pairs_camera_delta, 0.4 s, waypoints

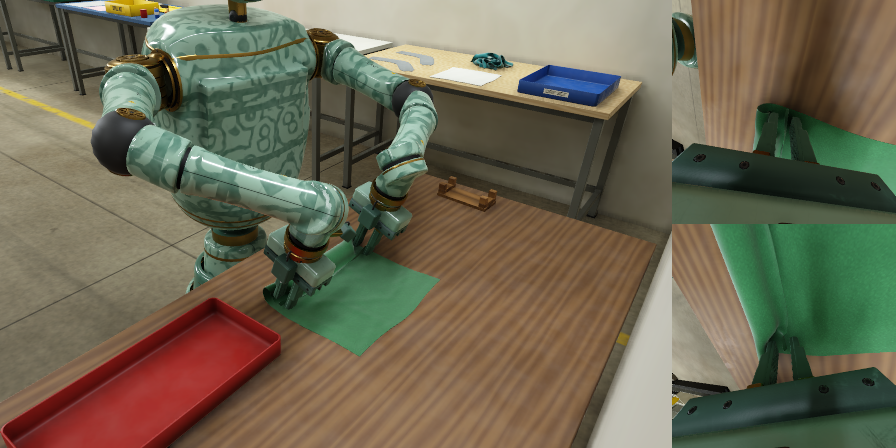R -86 125 887, -29 71 65, 72 60 -34, 18. L 57 41 1039, -28 71 65, 72 61 -35, 18. Base. Camera 571, 2 -87 -50

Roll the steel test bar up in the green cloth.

R: position x=+6 y=-35 z=-16 rotation rx=-4.1 ry=+2.4 rz=-4.4 | L: position x=+17 y=-41 z=-12 rotation rx=-3.8 ry=+2.2 rz=-4.0 | base forward=+0 left=+0 turn_left=+0.1
